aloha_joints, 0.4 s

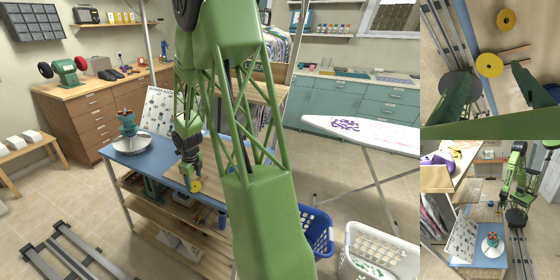R joints -8 26 132 -14 19 -24, 630 57 52, 6 -7 -100, 71 -70 9, 72. Torso joints 566. Base. Head -17 33. Camera 25 169 667, 80 -25 -55, -29 -96 0
[-0.133, 0.460, 2.304, -0.247, 0.338, -0.426, 0.69, 0.566, 0.000, 0.000, 0.000, -0.298, 0.578]

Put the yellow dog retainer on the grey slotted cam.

[-0.185, 0.462, 2.358, -0.797, 0.282, 0.160, 0.69, 0.566, 0.000, 0.000, 0.000, -0.299, 0.578]
